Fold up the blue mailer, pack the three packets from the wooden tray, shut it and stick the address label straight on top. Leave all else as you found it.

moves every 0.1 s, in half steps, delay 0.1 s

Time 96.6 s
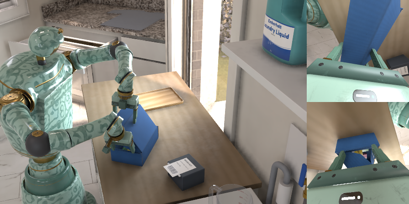C530 R457741577511591541404500527080e390687515 L457722602491600504596510472080e451663671

R495536512
R500532504 L498516502501500510514
R500530500 L488512503501506510500
R500530498 L480502506500510506504
L473498508500508504500
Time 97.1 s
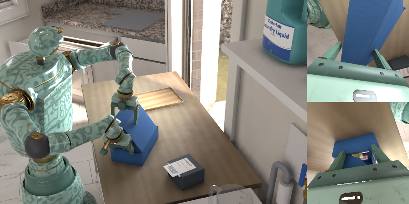C530 R456745580515590541406500533080e389689514 L456724602489599504595512470095e452665671

R500530498494502502500 L469498511
L471502510
L475506510
L486506505
hold
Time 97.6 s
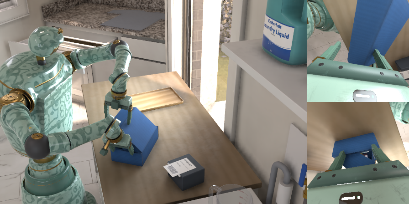C530 R456745580515590542406500533080e389689514 L448724605488599505593513467099e452663674

hold
L488510505
L481518508
L498516502
L520510494500500502471
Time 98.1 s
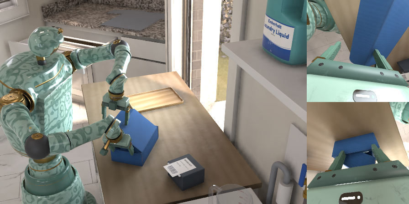C530 R456745580515590542406500533080e389689514 L445726606488599505593513467099e453664675

L525510492
L517510493
hold
hold
hold
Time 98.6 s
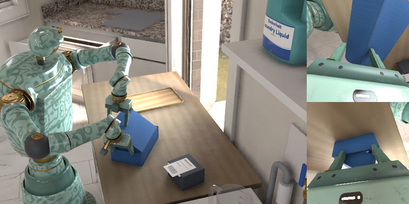C530 R456745580515590542406500533080e389689514 L449727605487599505593514467070e453666674

L523518492500500500507
L543532486500500500509
L539534487497500492500
L527528492493500483489
L520522494490498471500
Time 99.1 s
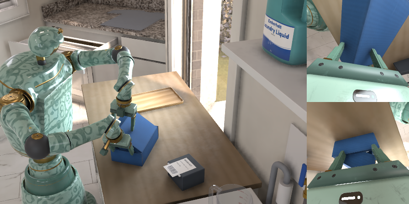C530 R456745580515590542406500533080e389689514 L456733602494600502594507466069e454670673

L516520495487498465489
L514518495487500465500
L512518497489500469500
L508522499492500471500
L502528500492500473500
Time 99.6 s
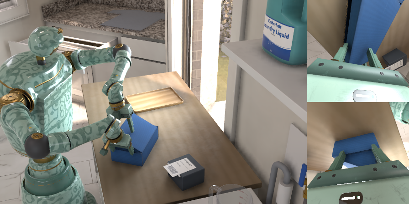C530 R456745580515590541406500533080e389689514 L457738601521597492592477468058e454669676

L498528502495500488500
L494526502500500504504
L494524502505500512500
L490522505507500517534
L467516513510500527500
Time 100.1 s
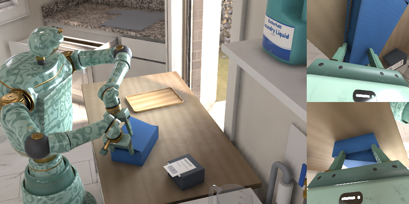C530 R456745580515590541406500533080e389689514 L455744602524597491591474468076e455671676

L445508518513500533519
L443510519511500531500
L457514514508500523500
L479514508
L494514502
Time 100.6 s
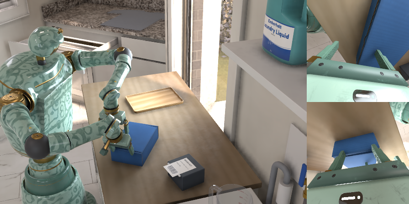C530 R456745580515590541406500533080e389689514 L443746606502600499594498466110e455673676

hold
hold
L502506500
hold
L502504500
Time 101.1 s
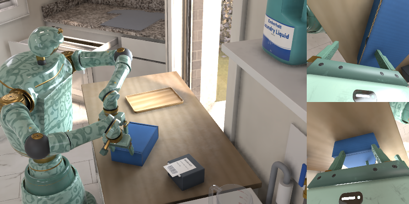C530 R456745580515590541406500533080e389689514 L443748607501600499594498467110e455674676

R500526498 L502498502
R499498492 L505474510
R505470482494500498468 L510452523500500502500
R533456459490488479500 L514458555
R557464435483476457500 L519474585
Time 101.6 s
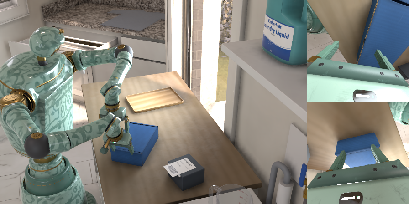C530 R457741577516590539405503532060e388688514 L444741611500600500594500466110e456671679

R574484424480472447500e477512486 L524486598
R584496417479470443500e481524489 L526494602
R584500417479468441500e481534491 L526496604
R583500415479468441500 L524496604
R583500415477468442500 L525496604
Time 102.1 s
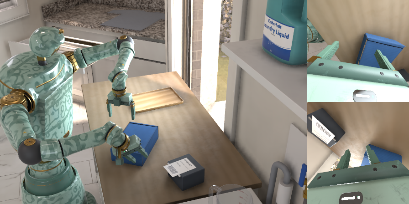C530 R479738556550580533415553501048e383692511 L451738638500600499594499466110e456669707

R582500417477470444500 L526496600
R569500432482476451500 L523498584
R550500450487482463500 L515498561
R528500470492490479500 L507498534
hold
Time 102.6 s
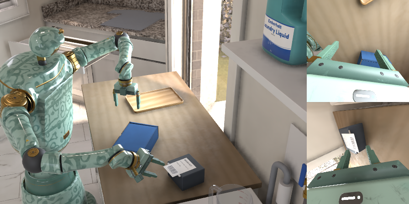C530 R497738538572559537447581474048e384704513 L457737659500600499594500466110e449671731

hold
hold
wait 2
R498500502
R496498502
hold
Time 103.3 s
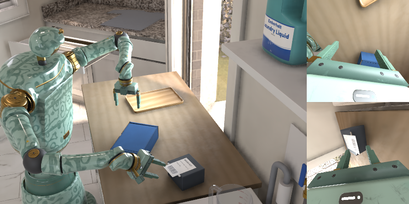C530 R497738538573558537449582473048e384705513 L457737660500600500594500467110e448671732

hold
hold
R523516516
R547532532
R553536534
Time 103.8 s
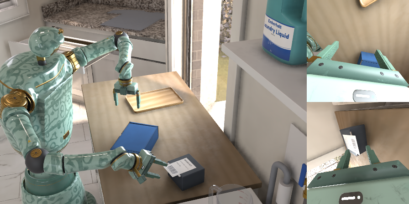C530 R500740540573558537449582473048e386705515 L456737660500600500594500467110e448671731

R544526525
R527504516
R515484509500500498486
R506476502
R500480500500500500460
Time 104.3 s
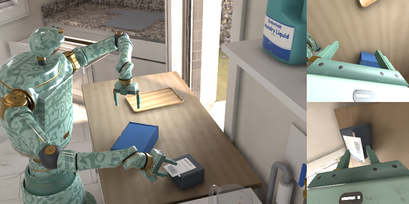C530 R509742545573557537449582474048e396708523 L457737660500600500594500466110e448671731

R498488500500500500460
R500492502500500500460e502490498
R500492500
R500490500500500500463
R500484502
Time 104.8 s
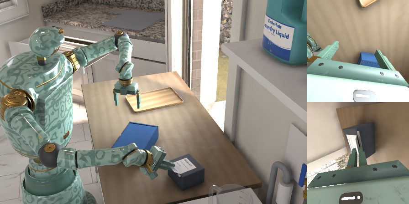C530 R509739545573557537449582474004e396705522 L457737660500600500594500467110e448671732

R502472504
R508466505 L500500502
R511454509
R499436518500504500500
R484424531500510500500
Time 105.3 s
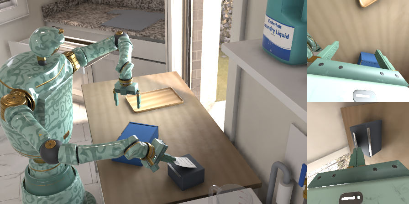C530 R511730546573558537449582474000e397702522 L457737660500600500594500467110e448671732

R456448550500518500500
R429480570500526500500
R418496579502530500500
R418500579502530500500
R420500579500530500500
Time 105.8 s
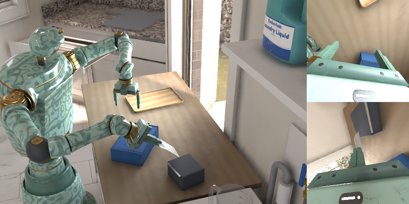C530 R495721563579557520445582485000e389693514 L457737660500600500594500467110e448671732

R420498579500530500500e515498509
R420498579500530500500 Le500494496
R420498579500532502500
R420498579500532502500
R426500580498532502500
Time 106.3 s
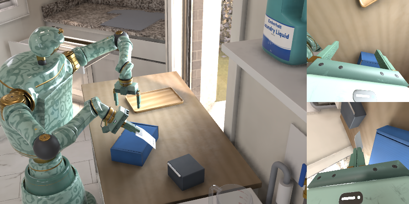C530 R472720584582557497443582503000e394693518 L457737660500600500594500467110e448671731

R451506588498534502500
R480510596498532500500e597478629
R503510586498526500500
R513510563500520500500
R509506533500510500500
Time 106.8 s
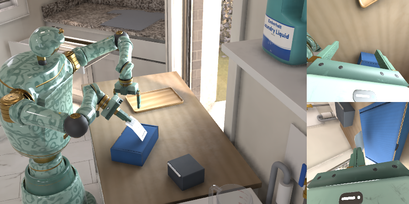C530 R465723607578557475446582517000e416689545 L457737660500600500594500467110e448671731

hold
hold
hold
R496522504 L516500471492500503460
R493544507 L535498437482500505460
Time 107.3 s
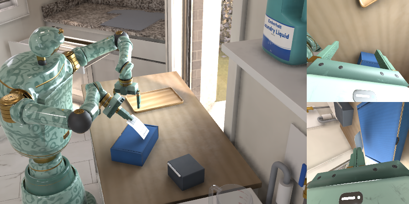C530 R465724610577557473446582519000e419688552 L457737659500600499594500467110e448671731

R489546507 L549498410477500508460
R485540507 L558498395473500510500
R482536505 L561498389469500511500
R484534503 L561498389469500509500
R488534503 L561498389469498509460
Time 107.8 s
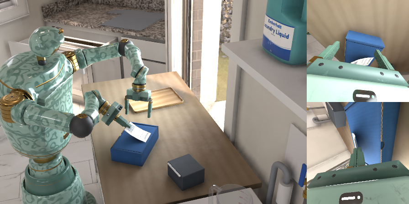C530 R462736611577557473446582519000e420695554 L472737633490597476594501466090e455677717

R492532503 L555500389471498508460
R496520502 L524512402480500504460
R498506500 L489524415492500499464e505516435
L479530438e502510452
R498498500500500500514 L485532459
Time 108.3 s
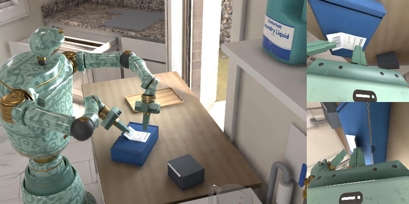C530 R461741612577557473446582519000e419699555 L478741607485591461594501466000e459686697

R498496502 L492532479
L495530492
R490496503 L500516500
R482498505
R471498510
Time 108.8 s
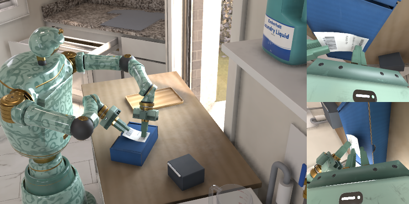C530 R459741612577557473446582519014e420699555 L477746603486591460594499467000e459690692

R461494511e510468521 L498510502
R457486489e509432509 L498496502
R459478461502502502540e498418480 L490484503
R468476424505502516540e471448420 L459482513
R476476400508502527540e441490368 L434492523
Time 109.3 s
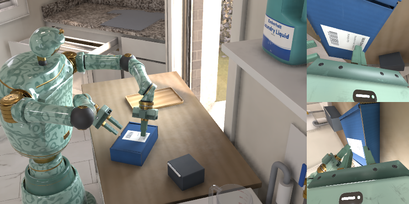C530 R449737608576559474444581520049e421687556 L475744603486591460594500467000e459689693

R481476389513502533536 L451514516
R485478391513500533500 L482524505
R489482411510500525500 L496506502500500502500
R491486435507500517500 L492484505
R495490464503500510500 L465482513
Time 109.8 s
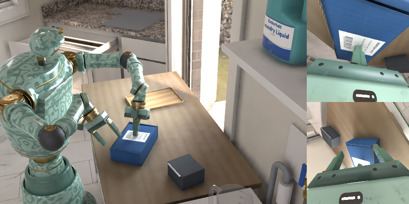C530 R445732581558579480425561527090e399686522 L467746606486591460594500467000e459688699

L439494521
L455514518
L485524507
L498502500
L500474504
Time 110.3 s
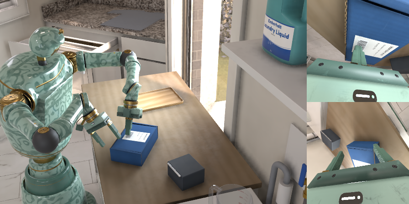C530 R445731578555581481424559527090e395686518 L458747610486591460594500467000e459688703

L508452525
L516446555500500500540
L523460580500500500540e484476574
L524476596500500500540e477486586
R498500500 L524484604500500500540e471496589
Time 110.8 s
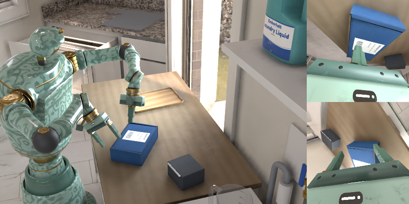C530 R445731578555581481424559527090e395686518 L462736623486591460594500467000e457682714

L524488602500500500540e467500585
L519490585500502500540
L513492563502502500540
L507494534502500502519
hold
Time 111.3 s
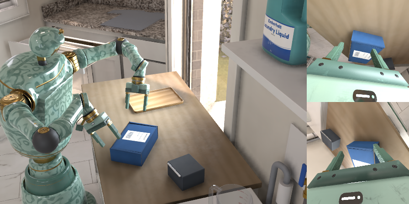C530 R444731578555581481424559527090e395686518 L468733645486591460594499467091e449682734

L500500500
hold
hold
hold
hold
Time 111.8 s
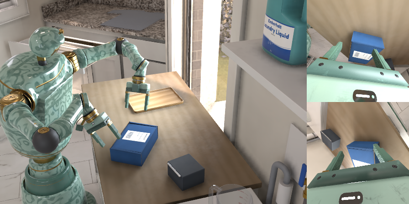C530 R444731578555581481424559527090e395686518 L468733646486591460594500467091e448682735

hold
hold
hold
hold
hold
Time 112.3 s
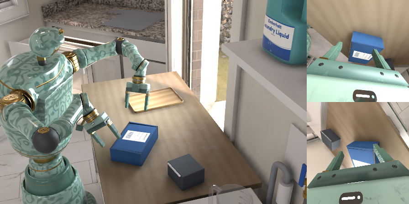C530 R444731578555581481424559527090e395686518 L468733646486591460594500467091e448682735

done
